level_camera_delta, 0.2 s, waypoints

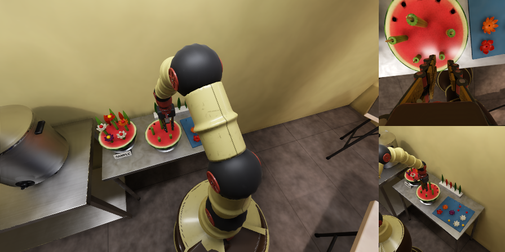R -121 765 557, 0 100 2, 97 -1 23, 24. Camera 982, 0 80 60, 100 0 0

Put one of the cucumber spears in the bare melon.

R490470510499519500500
